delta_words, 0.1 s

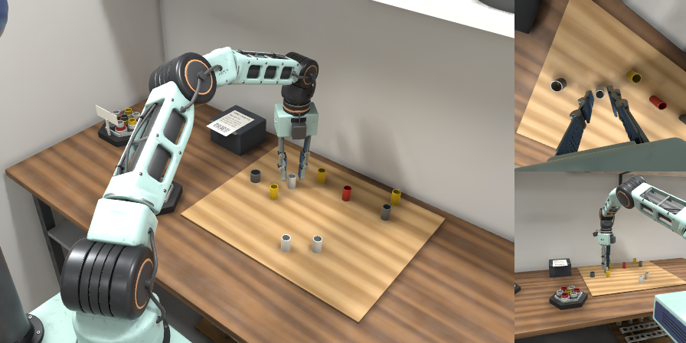R 97 849 1130, 0 100 0, 99 0 13, 33. Base. Camera 907, 1 60 80, 100 -1 0

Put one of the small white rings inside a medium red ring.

R tipaway 0 B500500500
